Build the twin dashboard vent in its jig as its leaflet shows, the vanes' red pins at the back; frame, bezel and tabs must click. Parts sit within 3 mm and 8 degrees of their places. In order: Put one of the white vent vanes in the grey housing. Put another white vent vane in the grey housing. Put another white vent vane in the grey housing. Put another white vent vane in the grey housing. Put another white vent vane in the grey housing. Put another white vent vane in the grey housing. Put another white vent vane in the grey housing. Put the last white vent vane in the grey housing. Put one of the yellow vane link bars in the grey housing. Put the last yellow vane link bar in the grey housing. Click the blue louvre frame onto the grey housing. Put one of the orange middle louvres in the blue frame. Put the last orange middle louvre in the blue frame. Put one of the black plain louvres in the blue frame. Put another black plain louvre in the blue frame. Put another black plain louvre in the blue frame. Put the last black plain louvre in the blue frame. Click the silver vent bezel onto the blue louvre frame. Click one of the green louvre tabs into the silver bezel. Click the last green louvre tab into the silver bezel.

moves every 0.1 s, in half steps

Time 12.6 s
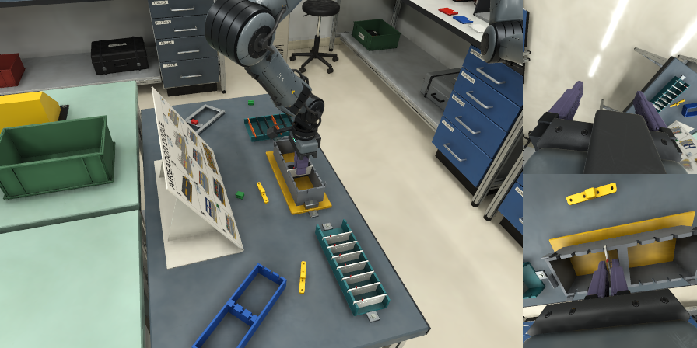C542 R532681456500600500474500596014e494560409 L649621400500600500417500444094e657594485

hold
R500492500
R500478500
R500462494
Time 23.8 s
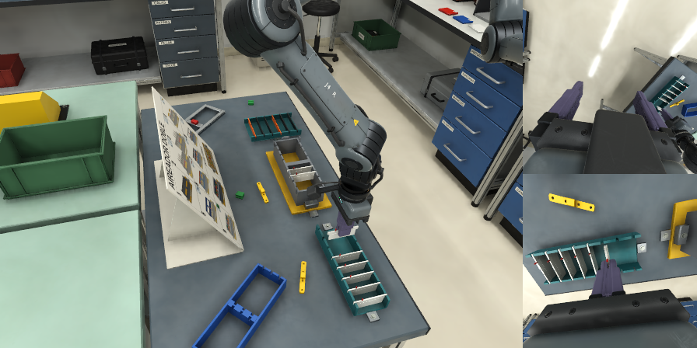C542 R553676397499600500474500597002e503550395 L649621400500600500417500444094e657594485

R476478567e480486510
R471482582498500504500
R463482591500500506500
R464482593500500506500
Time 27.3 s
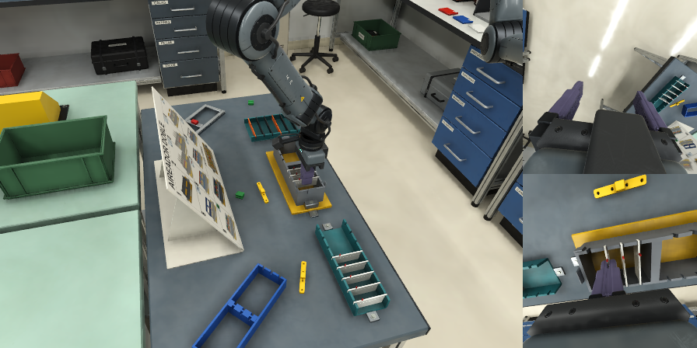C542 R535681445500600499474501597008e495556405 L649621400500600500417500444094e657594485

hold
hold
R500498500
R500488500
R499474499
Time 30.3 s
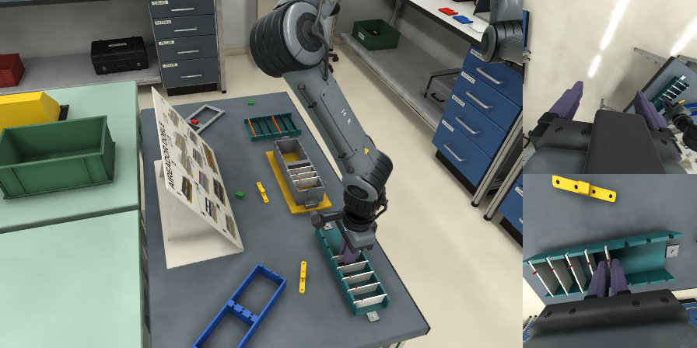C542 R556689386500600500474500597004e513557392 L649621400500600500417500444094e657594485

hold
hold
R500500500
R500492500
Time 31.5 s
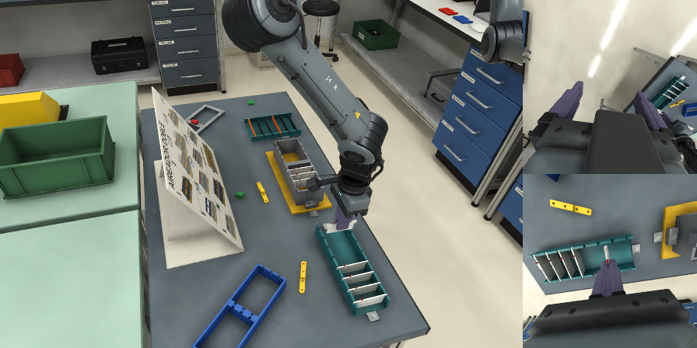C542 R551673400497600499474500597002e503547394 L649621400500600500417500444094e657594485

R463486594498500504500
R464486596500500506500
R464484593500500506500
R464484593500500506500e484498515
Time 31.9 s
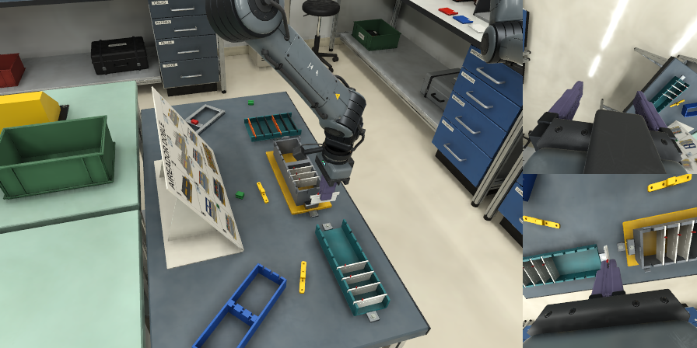C542 R543669421493600498474500597002e496547399 L649621400500600500417500444094e657594485

R465486590500498506500e488500511
R471490579498500504500
R478494562498500504500
R483502541
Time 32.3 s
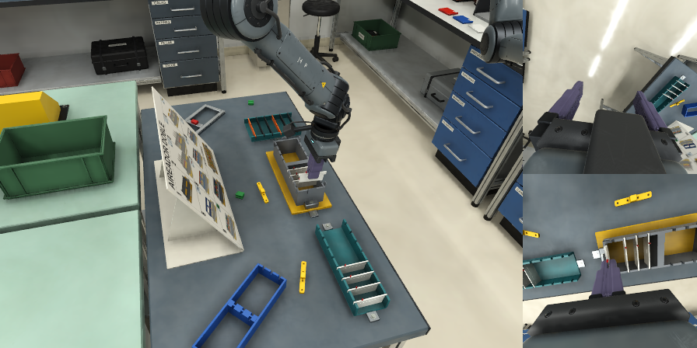C542 R537667436490599497474500596002e494548402 L649621400500600500417500444094e657594485

R492514521
R497516508
R500510503
R500502500
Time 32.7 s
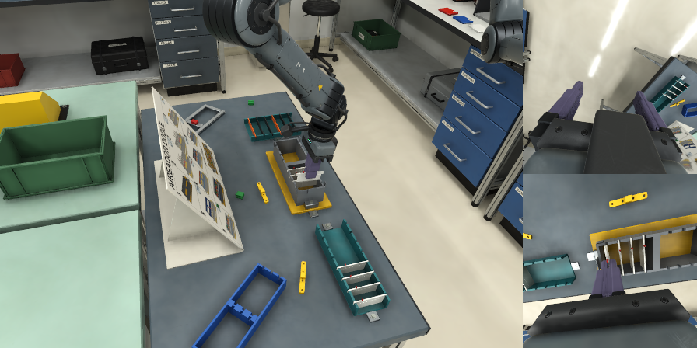C542 R536670439489599497473500596002e495550402 L649621400500600500417500444094e657594485

hold
hold
hold
R501512499
R501524499499500501500
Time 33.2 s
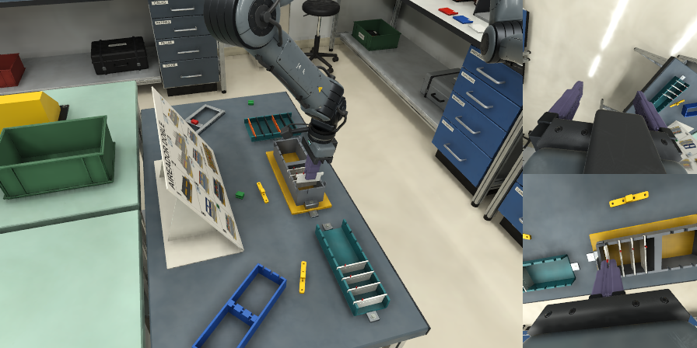C542 R536672439489599497473500596002e495550402 L649621400500600500417500444094e657594485

R503528500
R501524501
R504518502
R507510502
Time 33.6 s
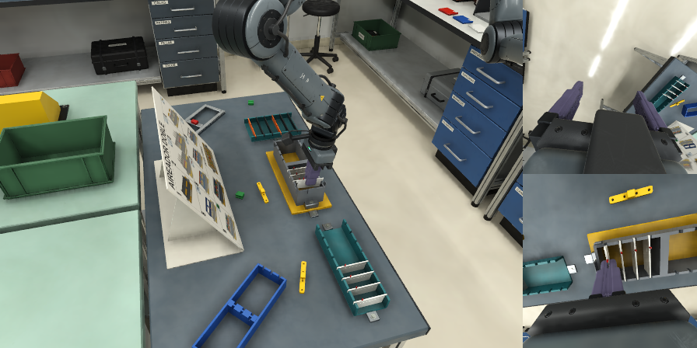C542 R537676439489599496473500596002e498555402 L649621400500600500417500444094e657594485

R507506502500500497500
R503508500502502496500
R500516500503502492500
R499520499504500486500
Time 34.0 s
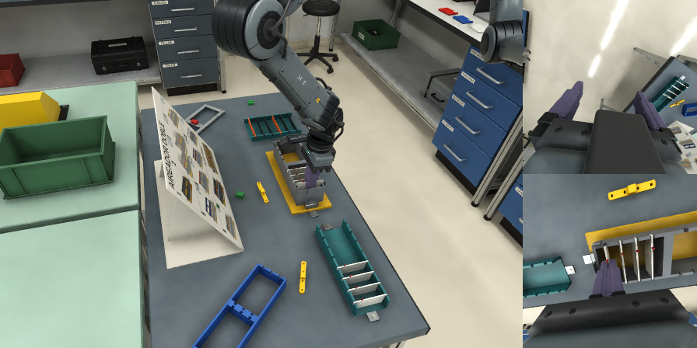C542 R537679439493600498474500597002e498555402 L649621400500600500417500444094e657594485

R497518500504500486500
R497512500502500490500
R499506499
hold
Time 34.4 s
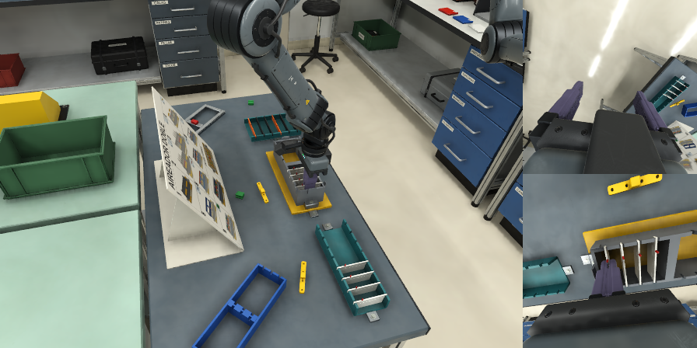C542 R537681439500600500474500597002e496554403 L649621400500600500417500444094e657594485

hold
R500502500500500500512
hold
hold
hold
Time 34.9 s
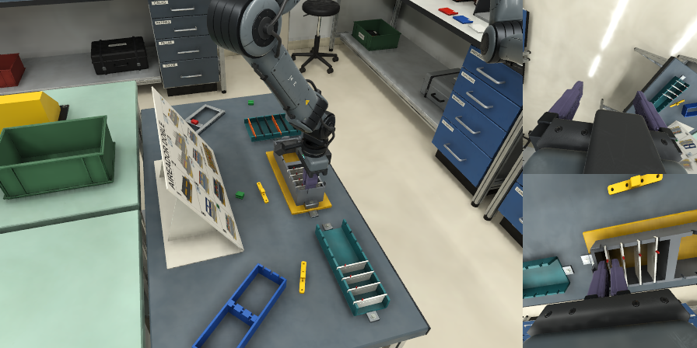C542 R537681439500600500474500597014e496554403 L649621400500600500417500444094e657594485

hold
hold
R499492499
R499478499
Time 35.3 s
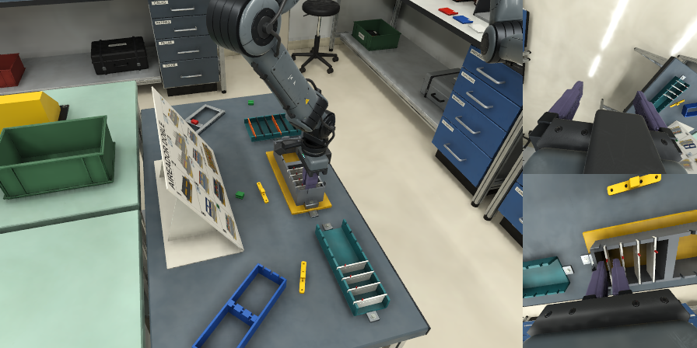C542 R537681439500600500474500597014e495554403 L649621400500600500417500444094e657594485

R500464494
R505454488
R512458471
R517476453
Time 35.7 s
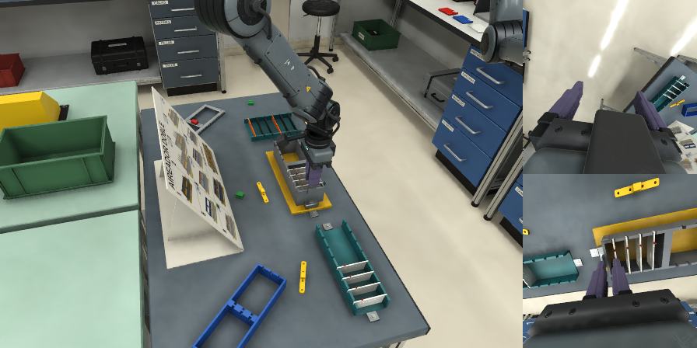C542 R538672434500600500474500597014e491547404 L649621400500600500417500444094e657594485

R524494433e514488482
R531508417
R536514407
R534516406
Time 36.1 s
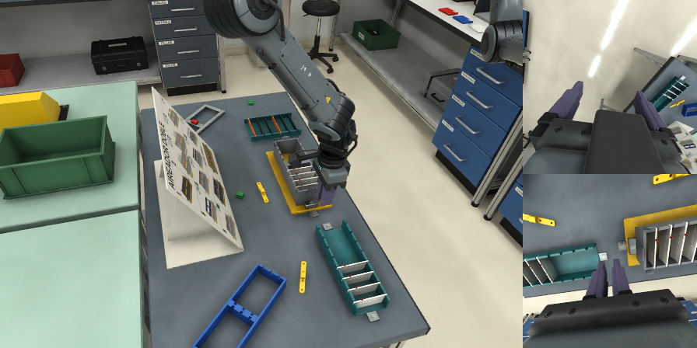C542 R544673418500600500474500597014e495546400 L649621400500600500417500444094e657594485

R534514406
R533514404
R534514406
R536514404e546512473
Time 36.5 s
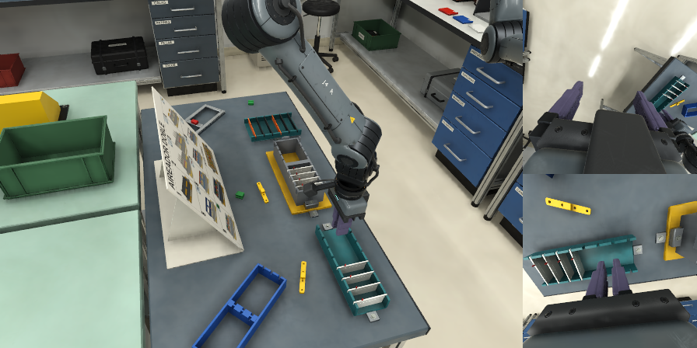C542 R552676397500600500474500597014e503548395 L649621400500600500417500444094e657594485

R532516413e548512473
R527518425
R519526446
R512538468
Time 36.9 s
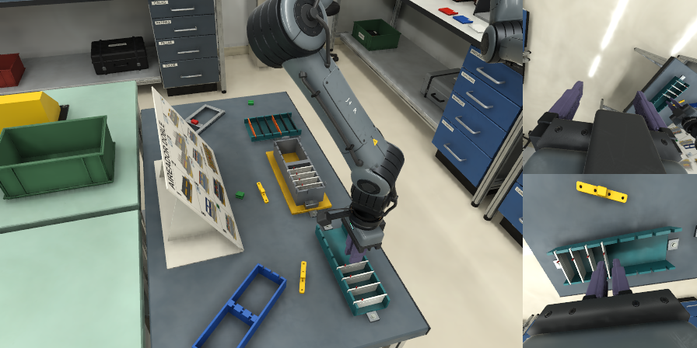C542 R558682380500600500474500597014e512551390 L649621400500600500417500444094e657594485

R507544486
R502538496
R499522499
hold
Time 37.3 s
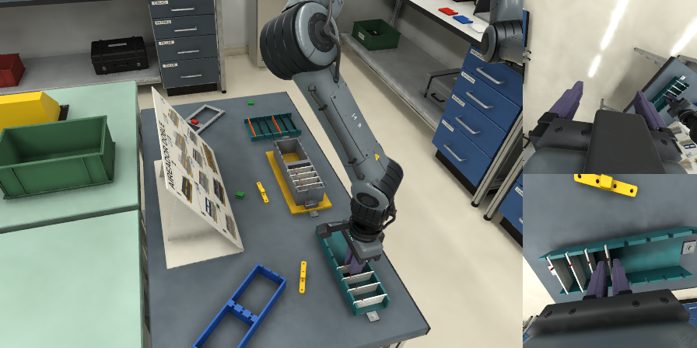C542 R558688379500600500474500597014e517557390 L649621400500600500417500444094e657594485

R499502501
hold
hold
R500500500500500500486
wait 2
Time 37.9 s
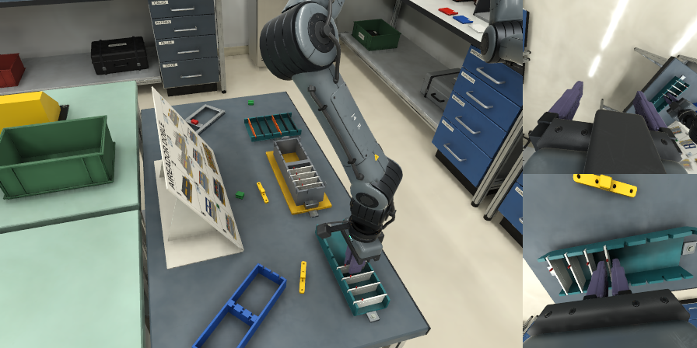C542 R558689379500600500474500597013e517557390 L649621400500600500417500444094e657594485

hold
hold
hold
R500490500
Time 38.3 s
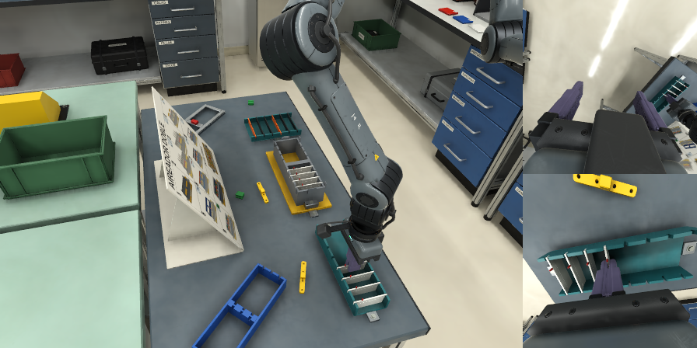C542 R558689379500600500474500597002e517557390 L649621400500600500417500444094e657594485

R500476500
R499456501
R498436504
R493432519
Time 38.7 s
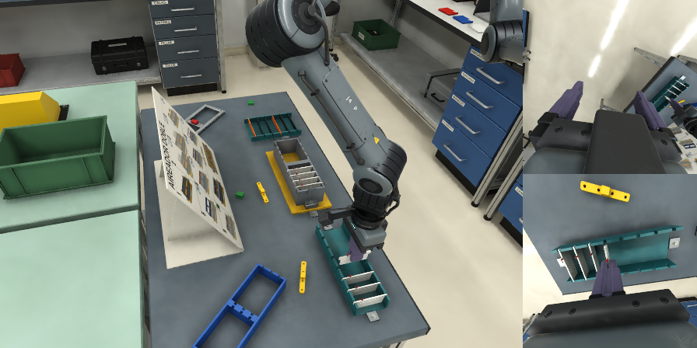C542 R558677380500600499474501597002e512551390 L649621400500600500417500444094e657594485

R486446539501500501500
R479468567500500503500
R473484588500500503500e468484515
R467494601500500503500e474490515
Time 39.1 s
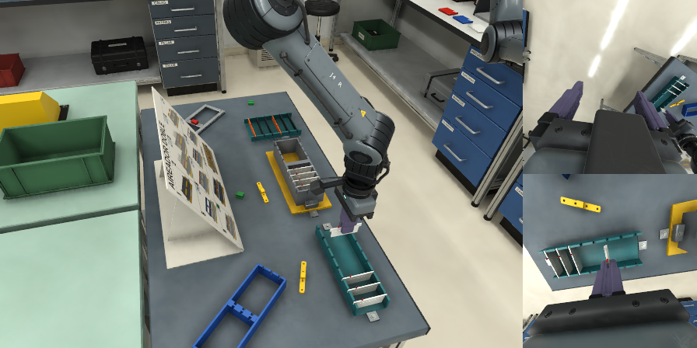C542 R553670396498600499474500597002e503546393 L649621400500600500417500444094e657594485

R467494601500500503500
R465496603500500503500
R467496604500500503500
R467496604500500503500
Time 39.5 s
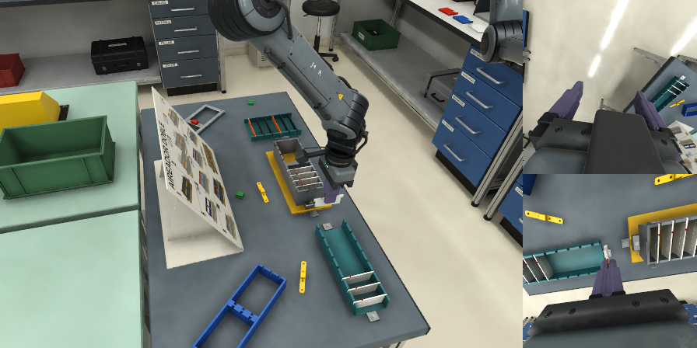C542 R545669419496600499474500597002e497545398 L649621400500600500417500444094e657594485

R467494604500500503500
R465494603500500503500
R465496603500500503500e489514515
R468496603e490520519
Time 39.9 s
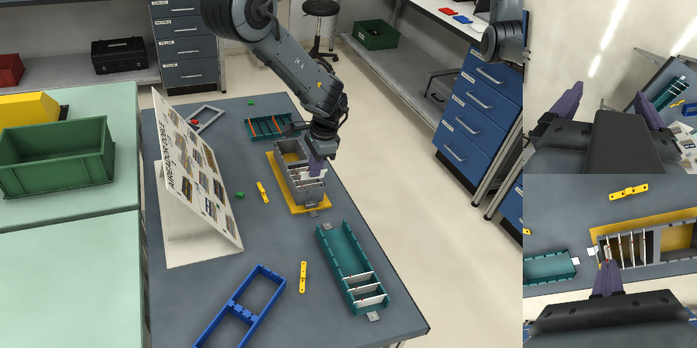C542 R539668439494600498474500597002e494548402 L649621400500600500417500444094e657594485

R468496603499500501500e485528529
R467496604500500503500e482538540
R468494603500500503500e483546547
R468494600499500501500e488558556
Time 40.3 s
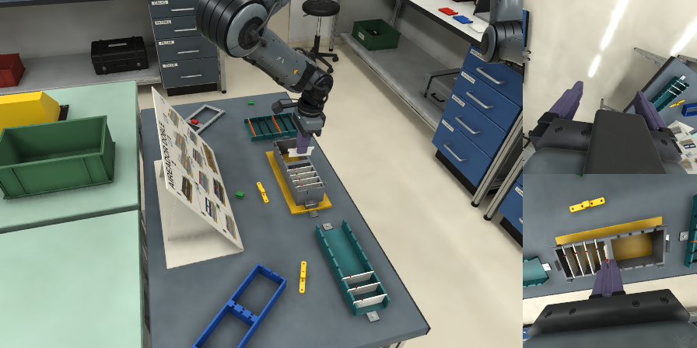C542 R531667465491600498474499597002e490556410 L649621400500600500417500444094e657594485

R467496599497500503500e493568565
R469498589e499568568
R477502571499500501500e499554562
R484510546499500501500e502538544
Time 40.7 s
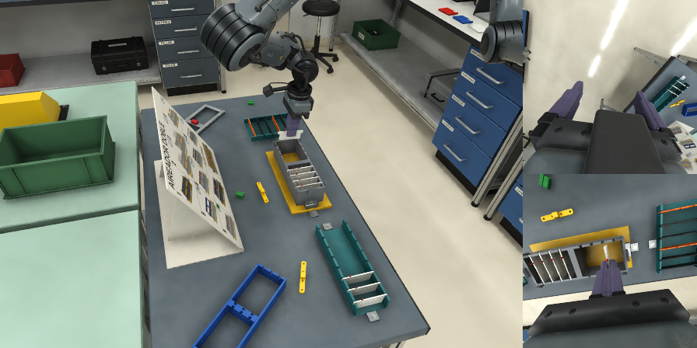C542 R525667483489599498474499597002e489569424 L649621400500600500417500444094e657594485

R491518524e507522523
R497520508
R500510503500500500500
hold
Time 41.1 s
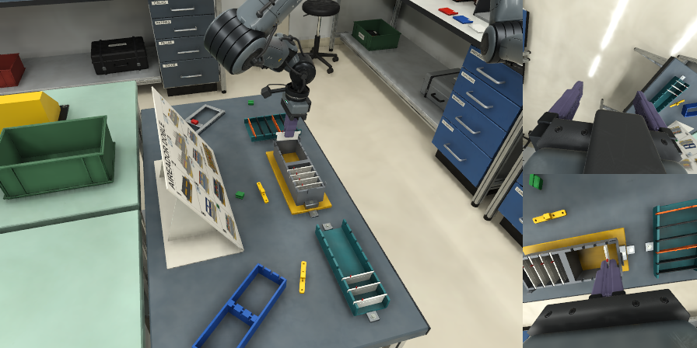C542 R524670485489599497474500596002e490572427 L649621400500600500417500444094e657594485

hold
hold
R501512499
R500524500
R500528500
